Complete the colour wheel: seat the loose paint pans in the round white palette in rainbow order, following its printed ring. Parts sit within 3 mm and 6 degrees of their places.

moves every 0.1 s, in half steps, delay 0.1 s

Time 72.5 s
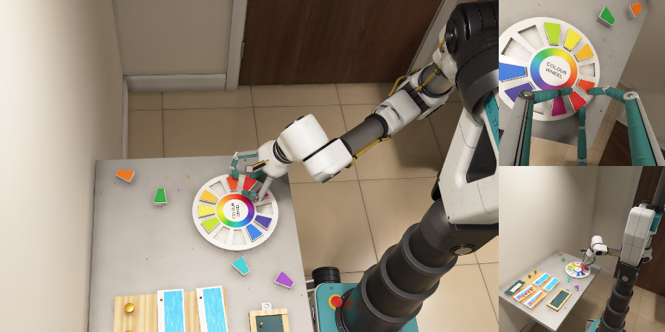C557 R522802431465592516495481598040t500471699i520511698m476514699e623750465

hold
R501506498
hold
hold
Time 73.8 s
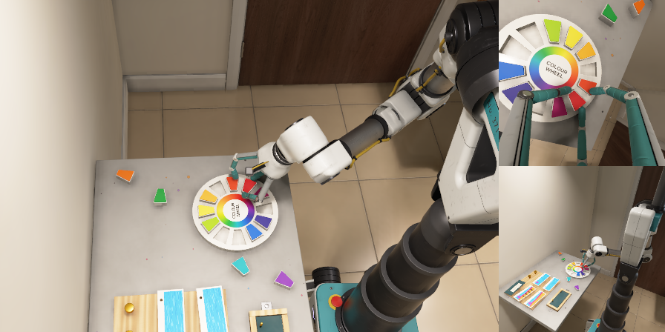C557 R522803431465592516495481598045t500469699i522512698m474515699e624750465

Ri506504501
hold
R501496498i502501500
R501484498m499500500
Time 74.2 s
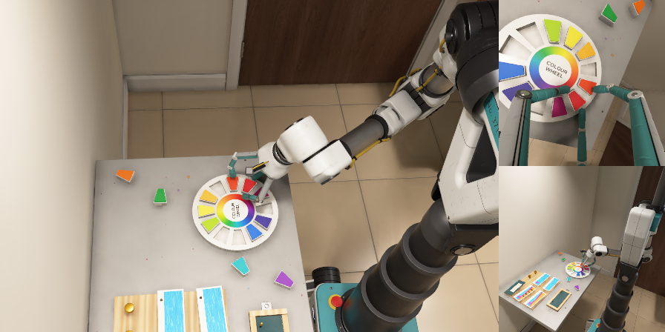C557 R522803431465592516495481598055t500466699i529516699m471517699e624750465

R497470497
R483458495500496504500
R461454490499488508500e470496516
R417462485500476515500i501501500e446492525
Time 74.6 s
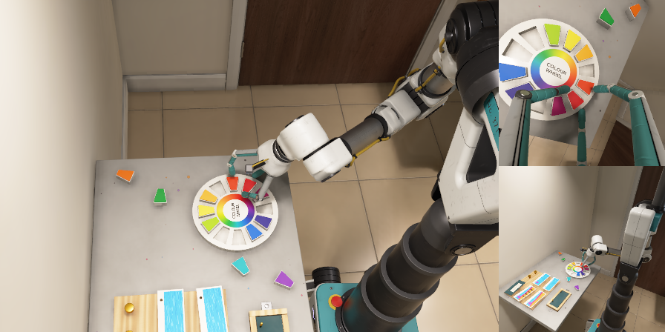C557 R521800430465592516494481598056t500466699i529517699m470517699e623750465

R377470478500464522500e428488529
R347482474502458527500e414488525
R333492470503456529500e410486519
R331506469506456528500e407486509
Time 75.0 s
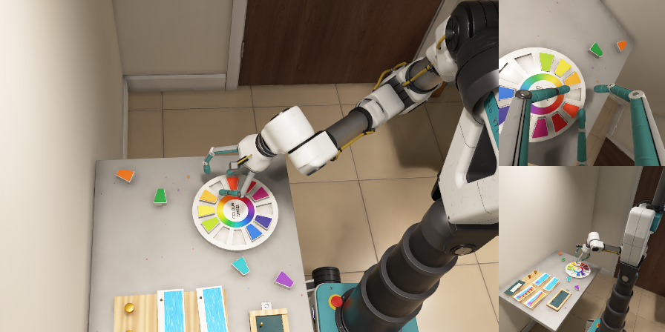C557 R503794427453588509480479596056t500466699i530517699m470517699e611749468

R336518472508460527500e410486502
R369530476509468521500
R407536483507476516500
R451528488
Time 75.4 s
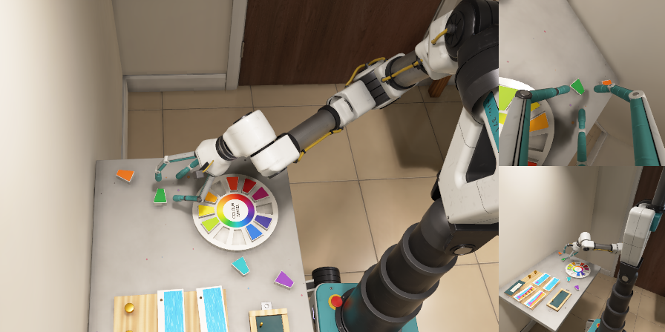C557 R475796422440580501462471588056t500466699i530518699m470517699e596747468

hold
R495504496
hold
hold
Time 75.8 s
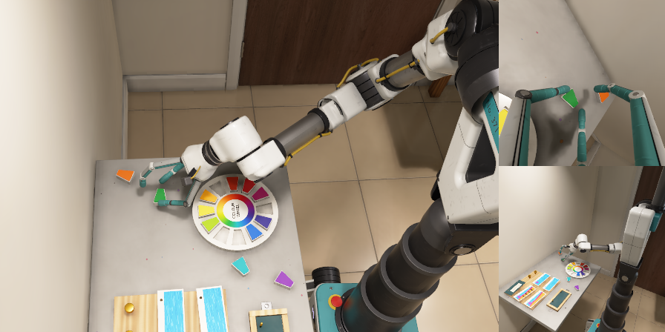C557 R468800421437578498458468585056t500466699i530518699m470517699e593747467

hold
R503514499
R503528499499498502500
R503530499
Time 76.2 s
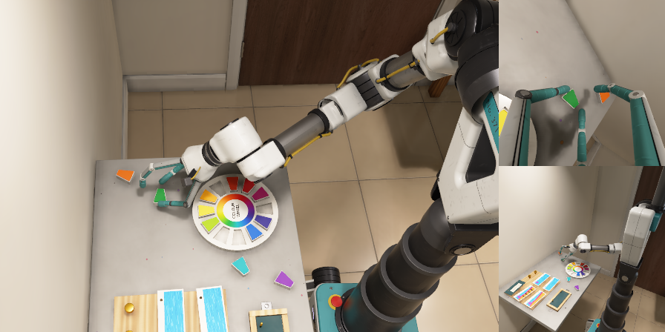C557 R468801421437578498458468585056t500466699i530518699m470517699e593747467

R501520498
R501508498
hold
hold
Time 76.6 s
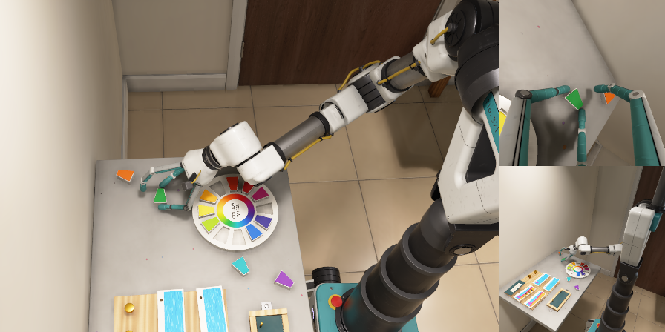C557 R468805421437577497458468585056t500466699i530518699m470517699e594748466

Rt500502500i498499500m502499500
Rt500504500i494496500m504498500
Rt500504500i492495500
Rt500504500i497498500m504497500
Rt500504500i497499500m504497500
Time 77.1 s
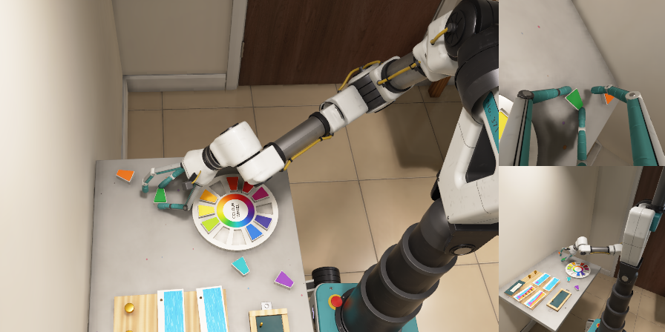C557 R468805421437577497458468585046t500470699i523513699m474515699e594748466

Rt500504500m504498500
Rt500502500i497498500m504498499
Rt500503499i496497499m505496498
R503492499t500504499i495497499m506494498
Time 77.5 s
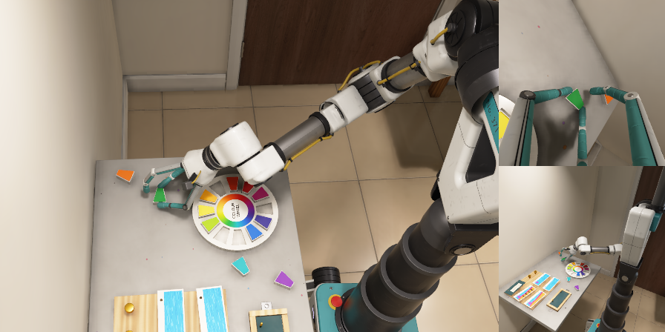C557 R468805421437577497458468585042t500471699i521512699m476515700e594748466

R503470499t500505499m504495499
R503448499
R501450498e489490517
hold
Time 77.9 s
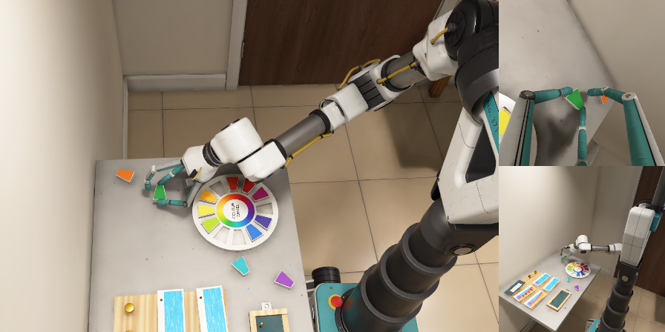C557 R468800421436577497458468585038t500472699i517510698m476515699e594747467

hold
hold
hold
R517480490498504499500m504494499
R535466478497510497500
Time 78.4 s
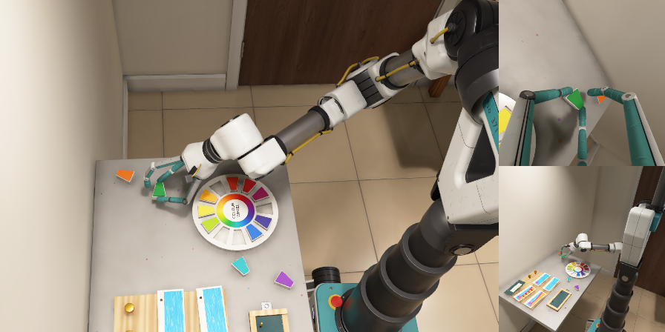C557 R468798421437577497458468585038t500472699i517510698m476515699e593747468

R568462455495522496500
R598468436495532496500e549534440
R621482422495540496500e565542416
R629492417497544497500e573542402
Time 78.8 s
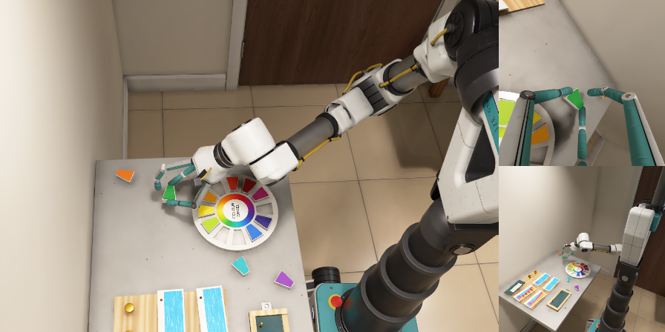C557 R477793415438579501466471589038t500472699i517510698m476515700e597750463

R633508414501546498500e577540391
R627520418504546502500e575532390
R602534432506538502500
R572540452506526502500
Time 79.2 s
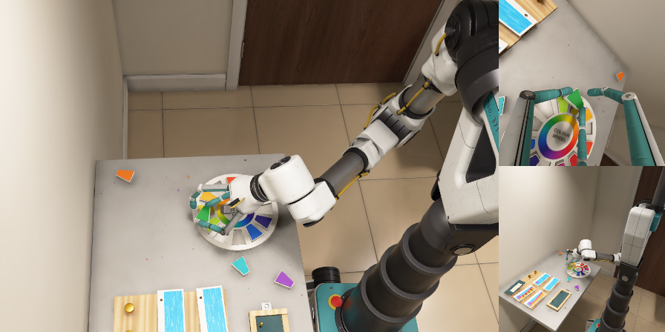C557 R499794403441579516489473596038t500472699i517510698m476515700e610757446

R539532473504514502500
R520518489
hold
R503500497
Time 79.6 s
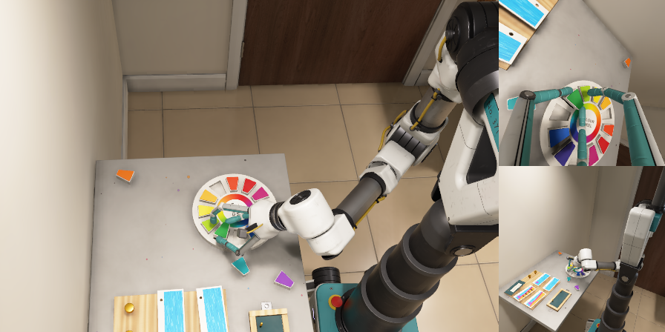C557 R508800397443578525501470595038t500472699i517510698m476515700e616758437

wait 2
R501500498
hold
R499504497502500501500
R501508498
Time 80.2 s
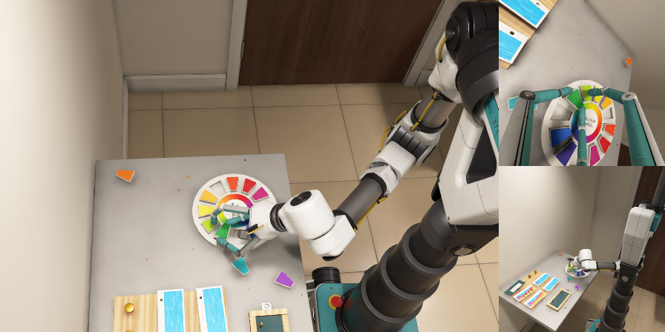C557 R508800397443578525501470595038t500472699i517510698m476515700e616758437

R501512498
R501512498
hold
hold
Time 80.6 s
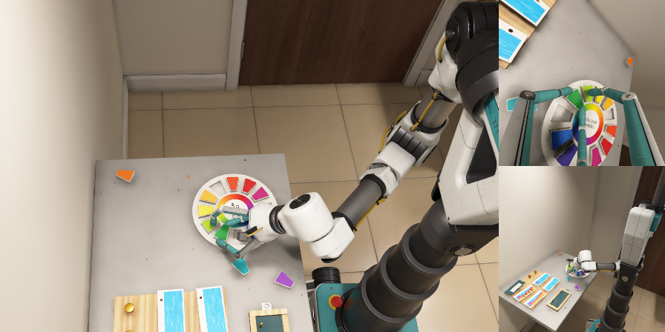C557 R508802397443578525501470595038t500472699i517510698m476515700e616758437

hold
R503498499t500504499
Rt500502500m502497499
Rt500499500m499500500
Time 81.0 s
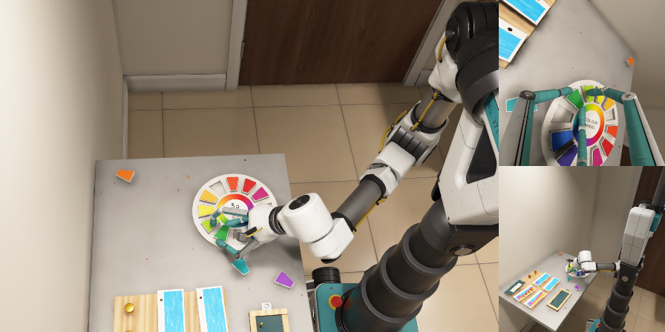C557 R508803397443578525501470595038t500472699i517510698m476515700e616758437

R503496499i501501500m499501500
Rt500498500i502501500m499501500
Rt500498500i503502500m498501500
Rt500497500i503502500m497501500
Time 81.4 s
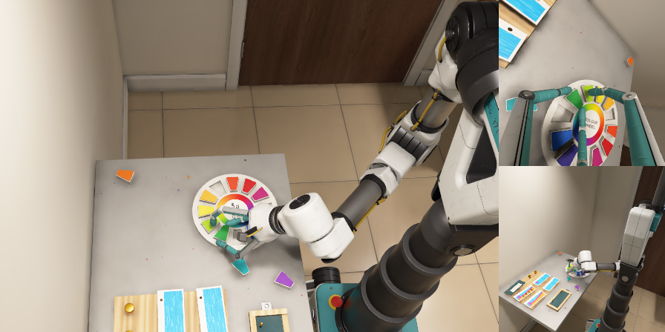C557 R508802397443578525501470595042t500470699i519511698m474516700e616758437

Rt500495500i510505501m496502500
Rt500497500i509505501m497501500
Ri507504501
Rt500499500
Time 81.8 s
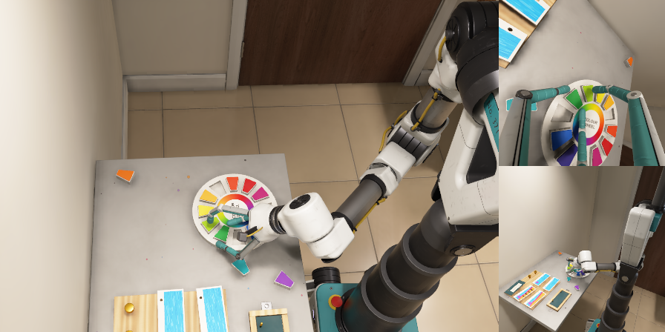C557 R508802397443578525501470595054t500466699i528516699m471518700e616758437

R501490498i502501500m498500499
R501476498
R502464496500496500500m499500500e492498508
R506458492499490497500
R511462483497472490500
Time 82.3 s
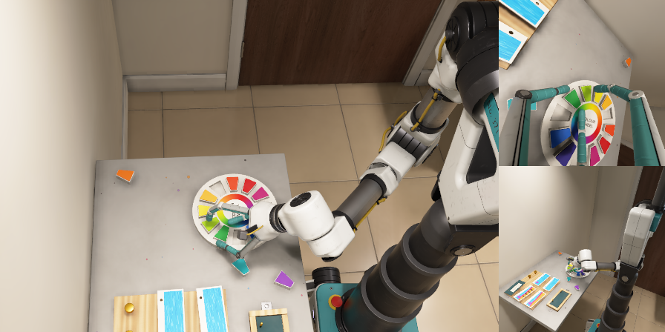C557 R508800397443578525500470595057t500465699i530517699m469518699e616758437

R517468470496452483500
R521476459496434479500e477488566
R525484450497422477500e466484577
R527492446498418478500e456480579
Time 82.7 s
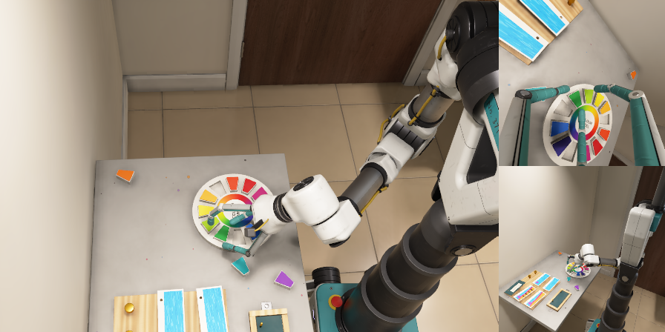C557 R511794391446584508471473592057t500465699i530517699m469518699e612756447

R527502444502416479500e449478572
R527510444505418483500e443478561
R525516445507420483500
R521524455505432487500
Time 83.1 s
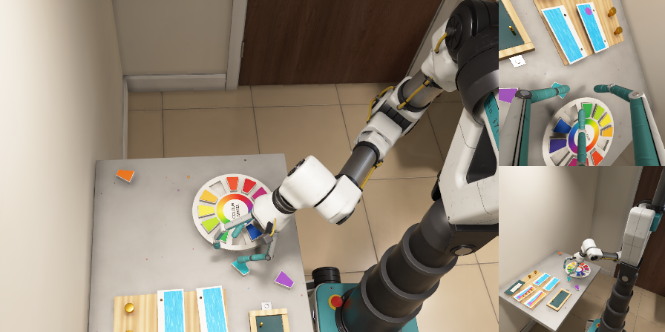C557 R515795382456589488434477571057t500465699i530517699m469518699e606754455

R516530467504452491500
R510528480502472494500
R506518490
hold
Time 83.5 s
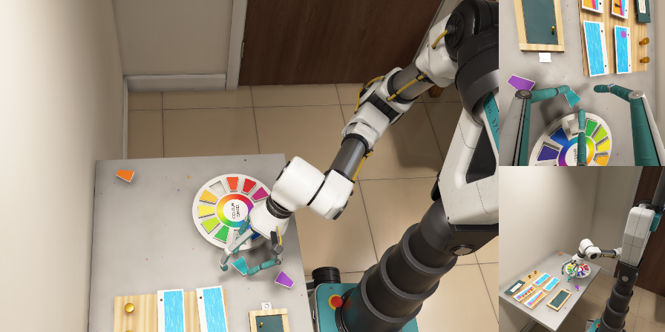C557 R518800375467592478414480546057t500465699i530517699m469518699e599752459

hold
hold
R503514499500498500500
R502526501
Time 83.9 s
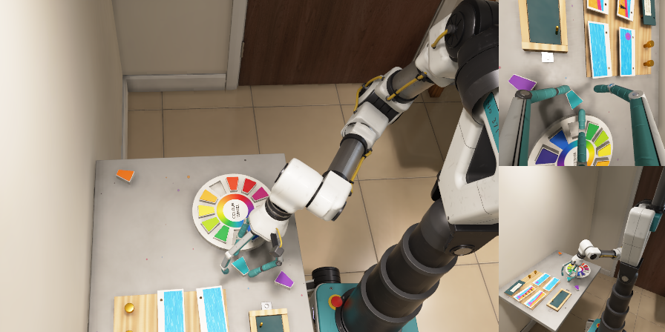C557 R519801374468592477412480544057t500465699i530517699m469518699e599752459

R503528499
R503518499
hold
R501502498
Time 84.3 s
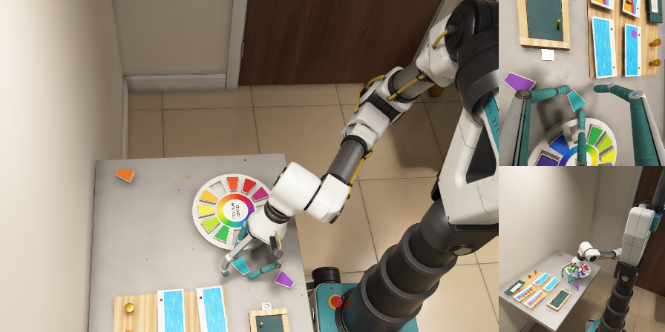C557 R519805375468592477412480543057t500465699i530517699m469518699e600752460

R501500498501500498500
Rt500502500i498499500m502499500
Rt500508500i493496500m507496500
Rt500502500i497498500m503498500
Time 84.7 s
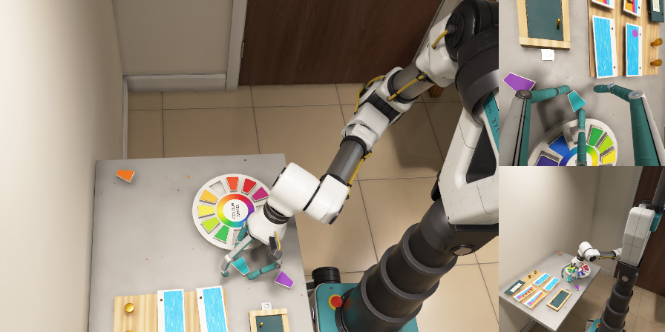C557 R519806375469592477412481543055t500466699i529517699m471517699e600752459

Rt500504499i495497499m506497499
Rt500504500i498499500m503498500
Rt500504500i497498500m504498500
Rt500501500i498499500m503497499
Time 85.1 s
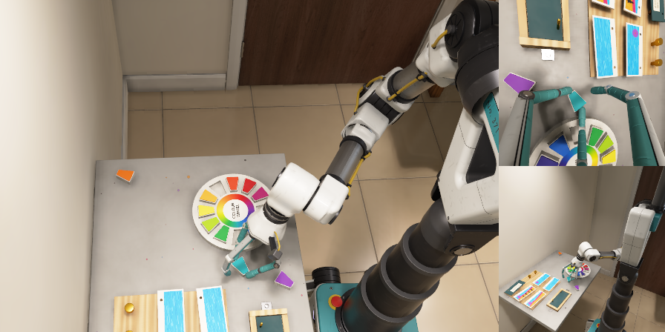C557 R519806375469592477412481543044t500471699i524514699m475515700e599752459

Rt500501499i497498499m505496498
R503494499t500504499i496498499m506495498
R503472499t500506499
R503450499m504495499e488494508
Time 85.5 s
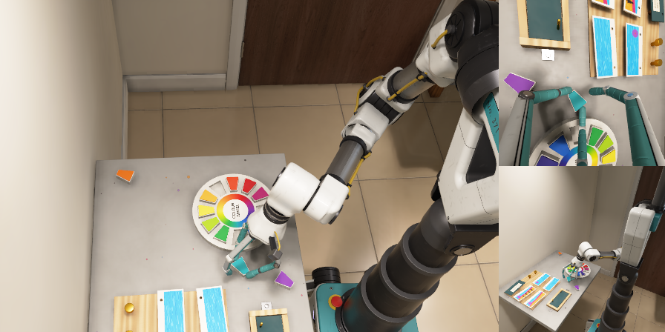C557 R519805375469592477412481543040t500471699i520511698m477515699e599752459

R501452498
R501470498
R501488498500500500500
R501494498
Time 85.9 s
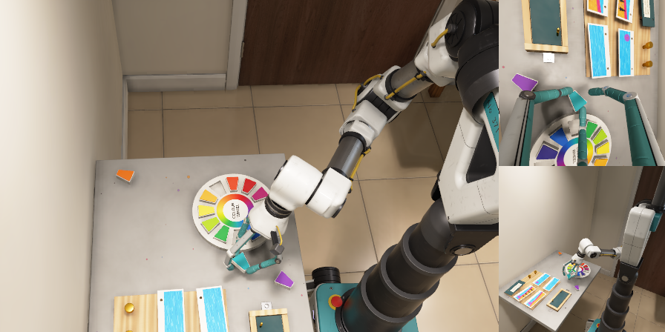C557 R519799375469592477412481543039t500472699i519511698m477515699e598751460

hold
hold
R503490499t500504499m504493499
R502482501501496503500
R501478503505488504500
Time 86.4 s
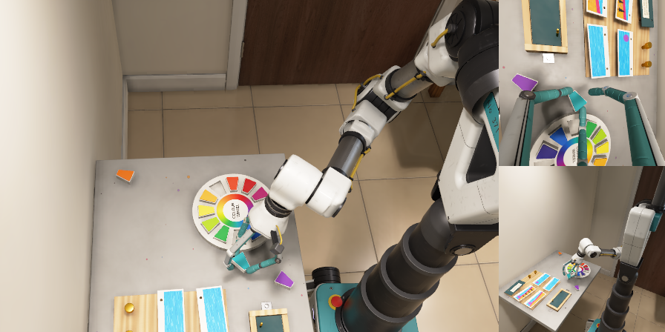C557 R519799375469592477412481543039t500472699i519511698m477515699e597751460

R502478505508480506500
R503480508513466510500
R504480510517454511500
R504482517523440514500
